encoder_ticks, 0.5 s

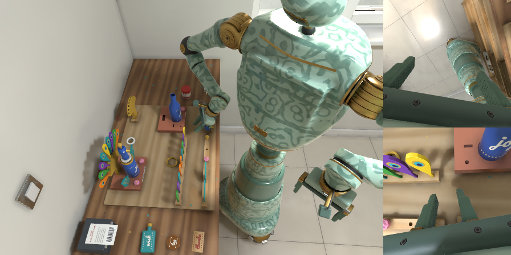R joints -1 59 -75 125 14 -102 154, 181 -320 89, 44 -34 -83, -61 -79 1, 34. L joints 112 73 -110 138 126 -103 96, 291 288 386, 0 0 -100, 0 -100 0, 110. Torso joints 562. Base. Camera 709 253 1126, -39 -45 -80, -71 70 -5
2041,2721,1196,3474,2205,890,3803,34,3318,2882,793,3619,3481,875,3138,110,562,0,0,2048

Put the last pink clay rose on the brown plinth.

2095,2482,1250,3408,2319,697,3756,34,3317,2883,793,3619,3480,875,3137,110,562,0,0,2048
